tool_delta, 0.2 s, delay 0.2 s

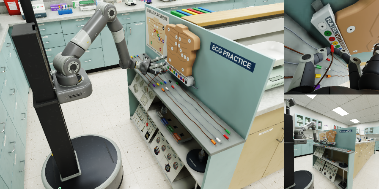R 139 723 1373, 97 21 -9, 14 -87 -48, 5, tips 0 -14 174, 30 126 155, 0 14 177, -30 127 155. Base. Camera 1580, -1 56 83, 100 2 0

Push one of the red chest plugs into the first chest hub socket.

R504501505500500500495t500525486i500500500m500460476r500500500 B500500500
